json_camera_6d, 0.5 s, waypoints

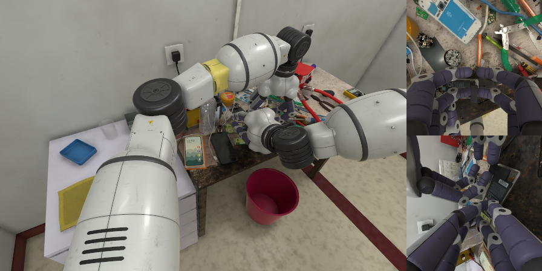R 165 -64 834, -21 -29 94, 22 92 33, 0, tips 30 30 228, 29 49 253, -29 15 248, -29 -15 248. L 286 -80 904, 0 64 77, 100 8 -6, 9, tips 29 17 210, 29 -17 210, -29 -20 212, -29 20 211. Camera 1400, 1 -68 -73
{"right": {"position": [0.165, -0.064, 0.834], "rotation": [0.954, -0.272, 0.128, 0.218, 0.919, 0.329], "gripper": 0.000, "thumb": [0.030, 0.030, 0.228], "index": [0.029, 0.049, 0.253], "middle": [-0.029, 0.015, 0.248], "ring": [-0.029, -0.015, 0.248]}, "left": {"position": [0.286, -0.080, 0.904], "rotation": [0.099, -0.764, 0.637, 0.995, 0.075, -0.064], "gripper": 0.009, "thumb": [0.029, 0.017, 0.210], "index": [0.029, -0.017, 0.210], "middle": [-0.029, -0.020, 0.212], "ring": [-0.029, 0.020, 0.211]}}

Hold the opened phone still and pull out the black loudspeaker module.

{"right": {"position": [0.165, -0.056, 0.846], "rotation": [0.955, -0.256, 0.147, 0.199, 0.926, 0.321], "gripper": 0.000, "thumb": [0.030, 0.059, 0.204], "index": [0.029, 0.033, 0.252], "middle": [-0.029, 0.015, 0.248], "ring": [-0.029, -0.015, 0.248]}, "left": {"position": [0.286, -0.084, 0.901], "rotation": [0.099, -0.762, 0.639, 0.995, 0.077, -0.063], "gripper": 0.009, "thumb": [0.029, 0.018, 0.210], "index": [0.029, -0.017, 0.210], "middle": [-0.029, -0.003, 0.202], "ring": [-0.029, 0.003, 0.201]}}
